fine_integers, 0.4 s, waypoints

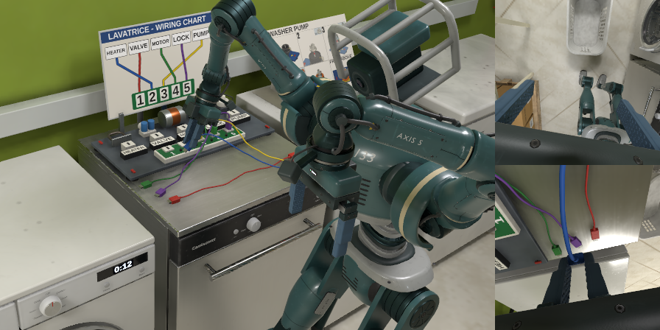R 242 -519 154, 37 7 -92, -17 99 1, 19. L 417 295 477, 0 0 -100, 0 -100 0, 110. Base. Camera 950 920 1081, -45 -72 -53, -87 49 8
24234,-51898,15445,-2306,27425,553,1880,41719,29467,47673,-31411,-23,-23,11000,0,0,0

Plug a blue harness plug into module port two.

19677,-64796,16199,-2682,31893,9,0,41776,29478,47624,-31415,-24,-13,11000,4,11,4
